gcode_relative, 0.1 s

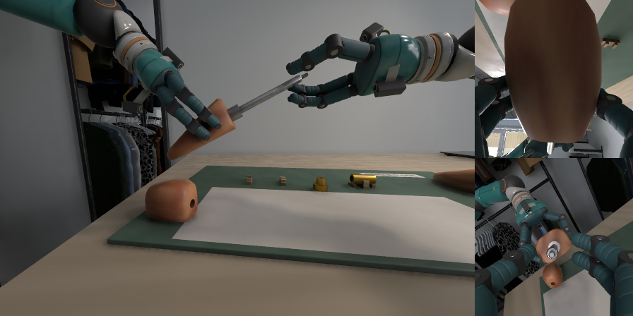R 491 -98 216, 26 96 -11, 84 -28 -46, 38, tips 0 -28 146, 12 27 146, -12 27 146. L 494 44 144, -2 -72 -70, 100 -3 0, 75, tips 0 47 145, 12 -46 146, -12 -43 146. Base. Head 0 10. Camera 183 0 144, 98 0 -18, 0 -100 0

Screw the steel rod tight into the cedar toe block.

T1 G91 G1 X0.4 Y-5.4 Z2.4 A-2.8 B-4.2 C0.8 S38.5
T2 G91 G1 X-0.4 Y-0.5 Z-1.3 A0.4 B0.0 C-0.1 S59.9
